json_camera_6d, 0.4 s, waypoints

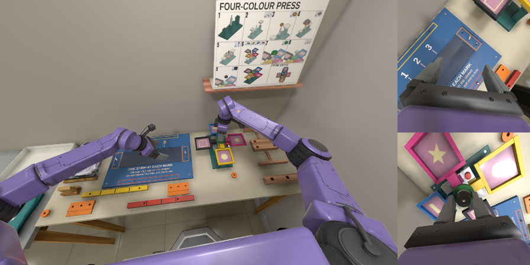R 126 21 746, 0 65 76, -27 73 -63, 41. L -197 91 683, 42 32 85, 59 61 -53, 94. Base. Head -8 49. Camera 1539, 0 -66 -75
{"right": {"position": [0.126, 0.021, 0.746], "rotation": [0.963, 0.204, -0.176, -0.269, 0.729, -0.629], "gripper": 0.041}, "left": {"position": [-0.197, 0.091, 0.683], "rotation": [0.686, -0.724, -0.070, 0.592, 0.611, -0.526], "gripper": 0.094}, "base": [0.000, 0.000, 0.000], "head": [-0.146, 0.854]}

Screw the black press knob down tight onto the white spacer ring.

{"right": {"position": [0.126, 0.021, 0.746], "rotation": [0.773, -0.478, 0.416, 0.634, 0.585, -0.506], "gripper": 0.041}, "left": {"position": [-0.197, 0.091, 0.684], "rotation": [0.686, -0.724, -0.069, 0.592, 0.611, -0.526], "gripper": 0.094}, "base": [0.000, 0.000, 0.000], "head": [-0.146, 0.854]}
